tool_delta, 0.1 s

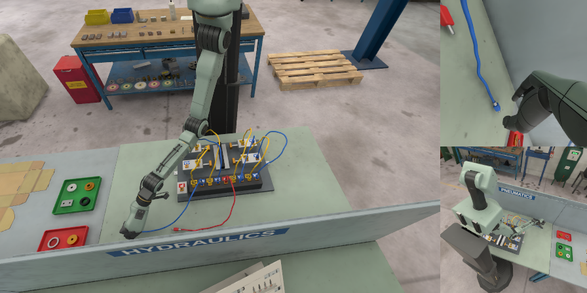R -423 970 288, -66 75 -6, 6 -3 -100, 26, tips 20 25 149, 20 87 150, 8 52 90, -13 49 80. Base. Camera 1033, -1 79 62, 100 1 0

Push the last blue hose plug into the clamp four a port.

R515500521497499498487t499508500i500492500m500500500r500500500 B500500500
